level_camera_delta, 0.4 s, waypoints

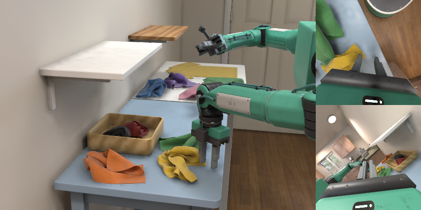R 181 233 1508, -44 -13 -89, -79 52 32, 8. L 158 509 1030, 0 100 0, 65 0 -76, 36. Base. Camera 1328, 0 31 95, 100 -1 0

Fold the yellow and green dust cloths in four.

R500500500500500500501 L488501515 B500500500
